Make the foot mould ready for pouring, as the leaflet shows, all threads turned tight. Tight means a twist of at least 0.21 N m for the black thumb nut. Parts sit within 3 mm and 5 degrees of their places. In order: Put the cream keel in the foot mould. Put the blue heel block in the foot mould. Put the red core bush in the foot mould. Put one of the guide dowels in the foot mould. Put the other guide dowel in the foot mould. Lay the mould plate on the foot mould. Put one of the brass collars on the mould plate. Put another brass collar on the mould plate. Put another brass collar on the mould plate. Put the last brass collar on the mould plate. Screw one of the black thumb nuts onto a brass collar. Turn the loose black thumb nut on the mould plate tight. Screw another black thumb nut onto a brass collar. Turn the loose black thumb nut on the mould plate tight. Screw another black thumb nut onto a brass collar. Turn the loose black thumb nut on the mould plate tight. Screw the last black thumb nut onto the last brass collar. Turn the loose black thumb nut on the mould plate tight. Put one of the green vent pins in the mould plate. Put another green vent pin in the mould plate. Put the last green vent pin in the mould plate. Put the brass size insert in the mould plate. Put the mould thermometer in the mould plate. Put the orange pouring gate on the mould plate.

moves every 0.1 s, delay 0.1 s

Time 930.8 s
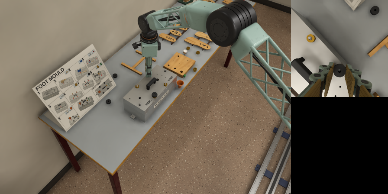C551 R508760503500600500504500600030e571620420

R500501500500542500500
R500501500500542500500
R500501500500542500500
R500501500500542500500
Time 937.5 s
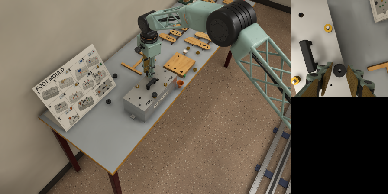C551 R508761503500600500444500583039e571621420

R500500500500458500500
R500500500500458500500
R500500500500457500500
R500500500500457500500
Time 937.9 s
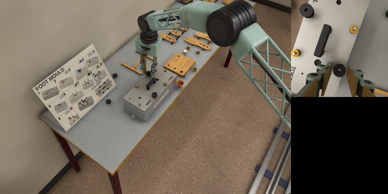C551 R508761503500600500407500536039e571620420

R500500500500458500500
R500499500500461500500
R500500500500466500500
R500500500500479500500
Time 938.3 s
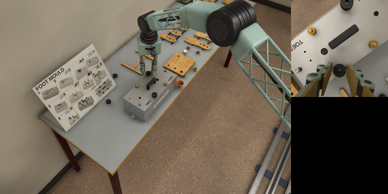C551 R508761503500600500402500478039e571620420

hold
hold
hold
R500500500500500500481
hold
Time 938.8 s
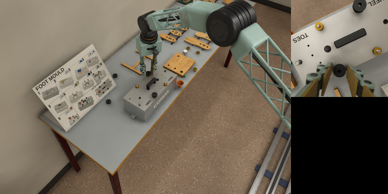C551 R508761503500600500406500467039e571620420

hold
hold
hold
hold
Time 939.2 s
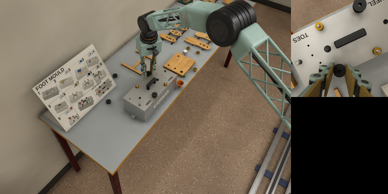C551 R508761503500600500406500466030e571620420

R500500500500503500500
R500500500500517500500
R500500500500532500500
R500500500500541500500
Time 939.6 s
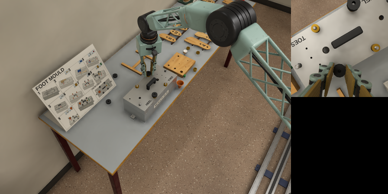C551 R508761503500600500402500481030e571620420

R500500500500542500500
R500500500500543500500
R500500500500543500500
R500500500500543500500
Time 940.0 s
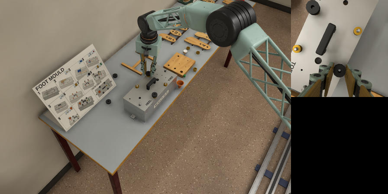C551 R508761503500600500409500541030e571621420

R500500500500542500500
R500500500500543500500
R500500500500543500500
R500500500500543500500
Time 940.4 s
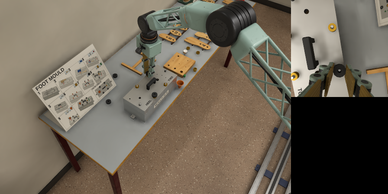C551 R508761503500600500449500586030e571621420

R500500500500543500500
R500500500500543500500
R500500500500542500500
R500500500500543500500
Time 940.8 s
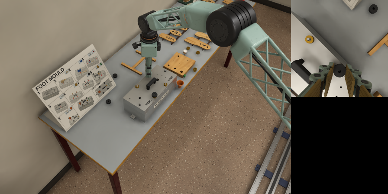C551 R508761503500600500507500600030e571621420

R500500500500543500500
R500500500500543500500
R500500500500542500500
R500500500500543500500
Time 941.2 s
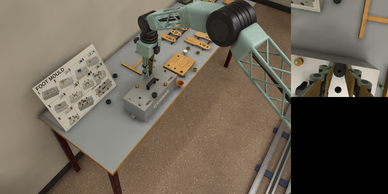C551 R508761503500600500557500582030e571621420

R500500500500543500500
R500500500500542499500
R500500500500535499500
R500500500500527500500
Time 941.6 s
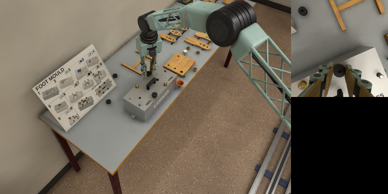C551 R508761503500600500596500529030e571621420

R500500500500519500500
R500500500500514500500
R500500500500508500500
hold
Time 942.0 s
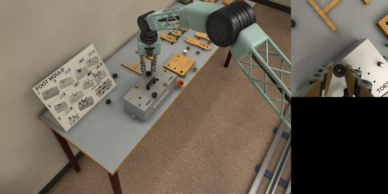C551 R508761503501600500600499507030e571621420

hold
R500499499500502500510
R500499499500502500509
hold
hold
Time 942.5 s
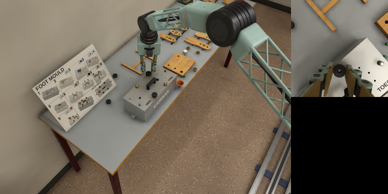C551 R508761503500600500600500505037e571621420

hold
hold
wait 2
R500489500
R498477499500499500506
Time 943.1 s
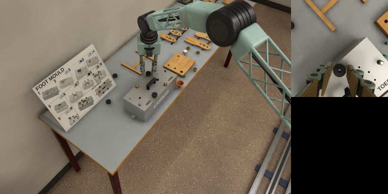C551 R508761503500600500600500505039e571621420

R487471494500493500500
R474478488500487500500
R462494483500483500500
R457506479500481499500
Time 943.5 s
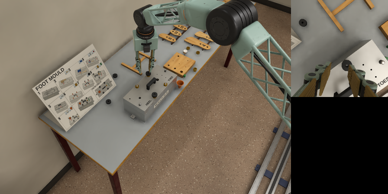C551 R501751500500600500599500517045e570616417

R453517479500481500500
R453522478500480500500
R455522479500480501500
R455524479500480501500
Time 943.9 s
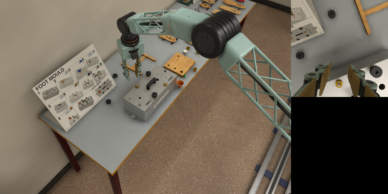C551 R483757491501600500590499543045e558625412

R456526479500481501500
R457525480500481501500
R458527480500481501500
R459528481500481501500
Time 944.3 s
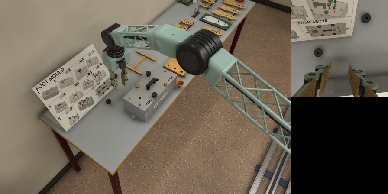C551 R465767483501600500575499566045e547640408

R462530482500481502500
R467530486500483502500
R478527490500488502500
R486522495501493501500
